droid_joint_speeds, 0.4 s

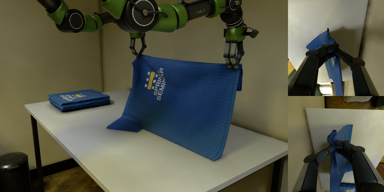R joints 5 43 61 11 -63 164, 789 -269 348, 5 0 -100, -99 -16 -5, 0, tips 0 -10 145, 12 5 146, -12 7 146. L joints 15 43 62 16 -65 156, 769 371 348, 5 0 -100, 99 -12 5, 0, tips 0 5 145, 12 -8 147, -12 -10 146. Torso joints 828. Base. Camera -39 -904 475, 53 81 -24, 83 -55 -1

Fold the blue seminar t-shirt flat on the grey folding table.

[0.02, 0.02, 0.17, 0.06, 0.13, -0.04, 1.00, 0.000, 0.000, 0.000, 0.000, 0.000, 0.000, 0.000, 0.000, 0.000, -0.02, 0.01, 0.19, 0.07, 0.12, 0.01, 1.00, 0.000, 0.000, 0.000, 0.000, 0.000, 0.000, 0.000, 0.000, 0.000, 0.000, 0.000, 0.000, 0.000]
